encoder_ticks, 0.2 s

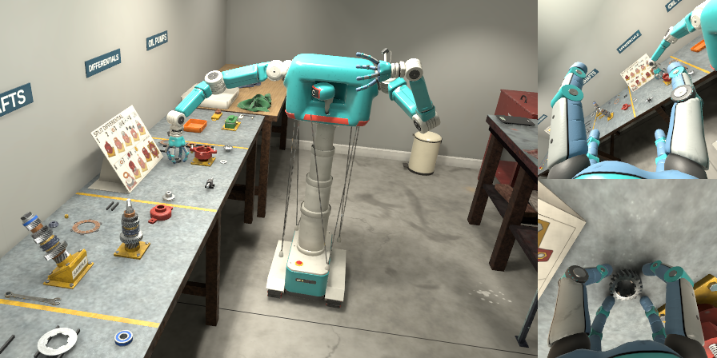R joints 6 77 -33 58 93 -60 -115, 281 -716 16, 0 0 -100, 2 100 0, 58, tips 0 -35 123, 35 0 123, 0 36 123, -35 0 123. L joints 55 41 -3 108 -66 71 -103, 416 116 566, 2 -99 -14, -99 -4 12, 126, tips 0 73 123, 73 0 123, 0 -73 123, -73 0 123. Torso joints 556. Base. Camera 2321 57 957, -89 -13 -43, -17 98 6
2120,2921,1674,2713,3102,1362,745,58,0,-35,123,35,0,123,0,36,123,-35,0,123,2669,2512,2014,3278,1294,2860,872,126,0,73,123,73,0,123,0,-73,123,-73,0,123,556,0,0,2048

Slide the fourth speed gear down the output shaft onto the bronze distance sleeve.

2120,2921,1674,2714,3102,1362,745,49,0,-28,123,27,0,123,0,28,123,-28,0,123,2668,2512,2014,3278,1294,2860,872,126,0,73,123,73,0,123,0,-73,123,-73,0,123,556,0,0,2048
